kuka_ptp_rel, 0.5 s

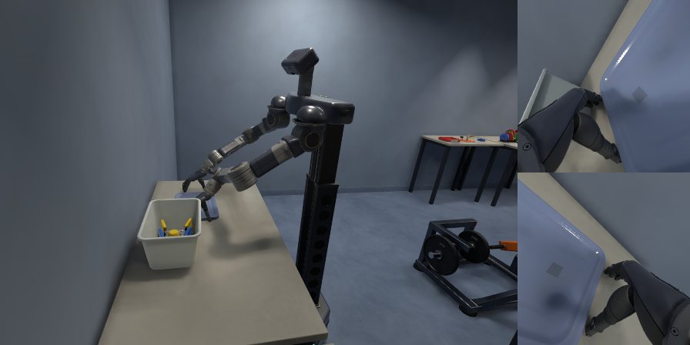R joints 64 60 -111 86 24 -44 52, 528 -289 12, 2 -8 -100, 100 -1 2, 96, tips 14 -13 123, 21 105 124, 4 107 125, -13 107 121, -28 105 102. L joints 5 60 -104 70 22 -84 82, 518 50 13, 0 38 -92, -100 -8 -4, 96, tips 14 12 123, 21 -106 124, 4 -106 125, -13 -107 122, -28 -104 102. Torso joints 687. Base. Camera 500 1201 685, -21 -91 -35, -98 21 6

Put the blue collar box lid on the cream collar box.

R: PTP_REL {A1 -0.48, A2 -0.37, A3 0.24, A4 0.08, A5 -0.46, A6 -0.55, A7 0.37}
R: SET_thumb({thumb_x 1.3, thumb_y 1.2, thumb_z 0.1})
L: PTP_REL {A1 7.92, A2 -1.33, A3 0.79, A4 6.13, A5 -1.68, A6 8.03, A7 3.05}
L: SET_thumb({thumb_x 1.0, thumb_y 0.1, thumb_z -0.1})
